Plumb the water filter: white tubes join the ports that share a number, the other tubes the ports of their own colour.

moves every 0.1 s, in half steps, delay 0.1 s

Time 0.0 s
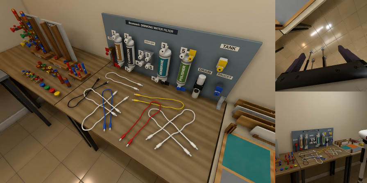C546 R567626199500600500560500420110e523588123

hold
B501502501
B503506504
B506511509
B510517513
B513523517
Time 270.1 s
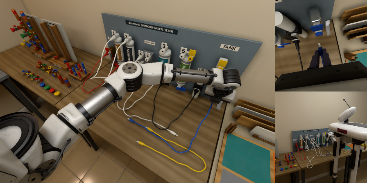C546 R589638361522592534584500446012e486580344

R499500502
hold
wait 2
R505500505502502499500
R512498507
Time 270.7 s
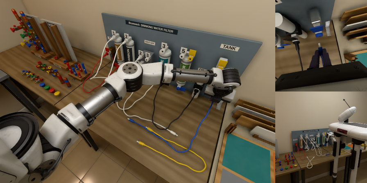C546 R589638362522592534584500446012e486580344

R515498510
R512500513
R510500514
R508500512
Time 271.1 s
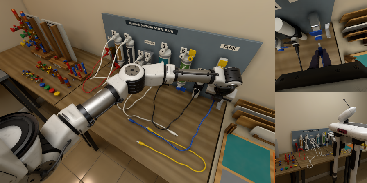C546 R591638364522591534583500445012e488581342

R507498510
R505500509
hold
R503500503
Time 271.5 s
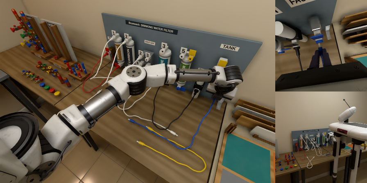C546 R592637366522591534583500445012e489581341

hold
hold
R510500512
R515500523
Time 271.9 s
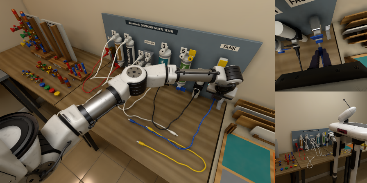C546 R592637366522591534584500445012e489581341

R521500531
R523500539
R516500527
hold
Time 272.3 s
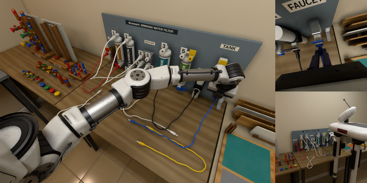C546 R594638368521592533584501445012e493583337

R506498513
R499498504
R496498499
R495498495
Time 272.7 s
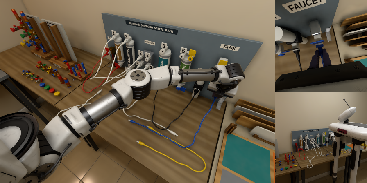C546 R594638368521592533583500445012e492583338

R495498495
R493498496500500500500
hold
hold
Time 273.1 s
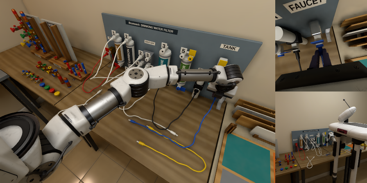C546 R594638368524591534583500444012e491582340

hold
R495498495499498502513
hold
hold
hold
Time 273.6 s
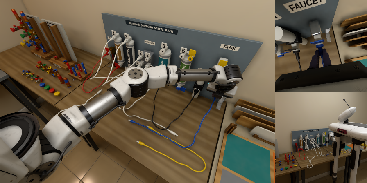C546 R594638368524591534583499444012e491583340

hold
hold
R500500500e498510501
Re502530501
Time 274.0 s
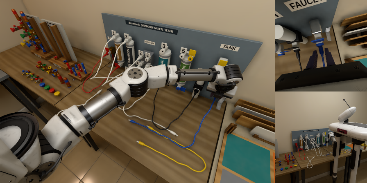C546 R594638368523591534583500445025e490582340

hold
hold
hold
Re506562490
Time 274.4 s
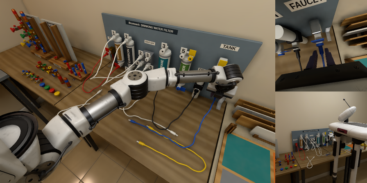C546 R594638368523591534583500445025e490586340

Re509598481
Re512590476
Re510556476
Re510540476
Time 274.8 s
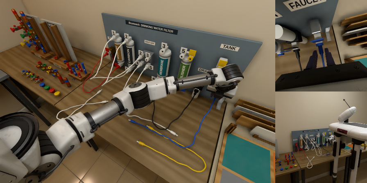C546 R594638367523591533583499445025e492599337

R500502500e511538474
Re513536472
Re514532469
Re516530467
